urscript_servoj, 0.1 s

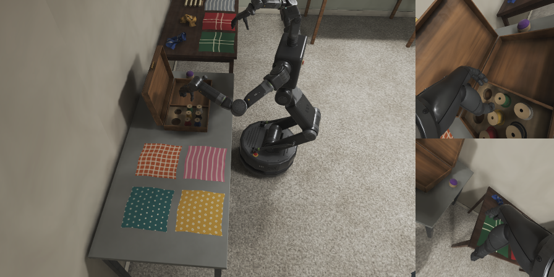R joints 129 75 -102 120 -92 75 -143, 421 -301 1122, 0 0 -100, 98 17 0, 96, tips 15 -12 123, 21 106 124, 4 106 125, -13 107 122, -28 104 102. L joints 58 51 -34 76 70 -73 -14, 586 386 959, 0 0 -100, -92 40 -1, 54, tips 15 -12 124, 24 -81 126, 6 -81 125, -10 -40 66, -21 -39 60. Torso joints 293. Base. Camera -55 1702 2336, 22 -58 -78, -94 -34 -2
servoj([2.2516, 1.3052, -1.7838, 2.0955, -1.6004, 1.3106, -2.4948]) # right
rq_move(0) # right
set_thumb([0.015, -0.012, 0.123]) # right
set_index([0.021, 0.106, 0.124]) # right
set_middle([0.004, 0.106, 0.125]) # right
set_ring([-0.013, 0.107, 0.122]) # right
set_little([-0.028, 0.104, 0.102]) # right
servoj([1.0038, 0.8940, -0.5993, 1.3268, 1.2287, -1.2718, -0.2397]) # left
rq_move(111) # left
set_thumb([0.015, -0.012, 0.124]) # left
set_index([0.024, -0.081, 0.126]) # left
set_middle([0.006, -0.081, 0.125]) # left
set_ring([-0.010, -0.040, 0.066]) # left
set_little([-0.021, -0.039, 0.060]) # left
set_torso([0.293])
set_base([0.000, 0.000, 0.0000])

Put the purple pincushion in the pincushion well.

servoj([1.0449, 0.8359, -0.6551, 1.3468, 1.1734, -1.2699, -0.1454]) # left
set_thumb([0.015, -0.012, 0.125]) # left
set_middle([0.006, -0.082, 0.125]) # left
set_ring([-0.010, -0.040, 0.065]) # left
set_little([-0.021, -0.039, 0.059]) # left
